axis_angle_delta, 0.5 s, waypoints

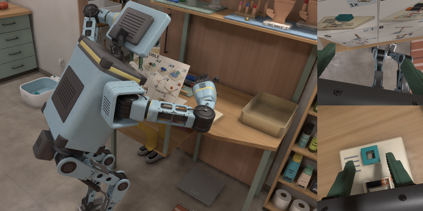R 654 -166 97, 55 16 -82, 28 -96 0, 52. L 379 261 205, 0 0 -100, 0 -100 0, 110. Base. Camera -370 -1165 900, 47 71 -53, 86 -51 8

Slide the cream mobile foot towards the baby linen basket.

right position: 2.4 0.9 -4.2; rotation: -0.70 -0.07 0.71 0.7
left position: 0.0 0.0 0.0
